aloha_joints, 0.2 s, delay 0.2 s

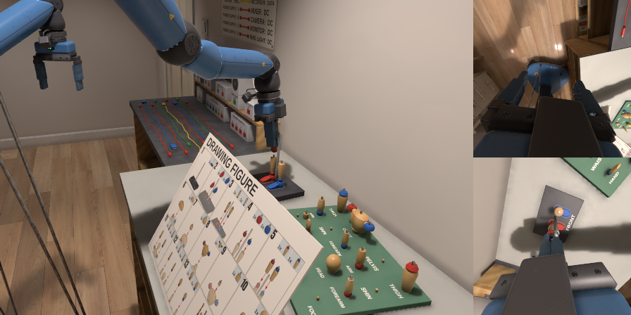R joints 42 34 47 -10 -80 84, 462 -612 922, -10 -14 -98, -83 56 0, 5. L joints -25 23 93 0 -115 25, 512 13 1061, 0 0 -100, 0 -100 0, 94. Torso joints 840. Base. Camera -553 -503 1325, 91 0 -41, 1 -100 3
[-0.438, 0.393, 1.615, 0.000, -2.007, 0.438, 1.00, 0.734, 0.599, 0.824, -0.176, -1.404, 1.464, 0.05, 0.840, 0.000, 0.000, 0.000]

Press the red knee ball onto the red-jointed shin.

[-0.438, 0.393, 1.615, 0.000, -2.007, 0.438, 1.00, 0.733, 0.609, 0.776, -0.178, -1.366, 1.472, 0.00, 0.840, 0.000, 0.000, 0.000]
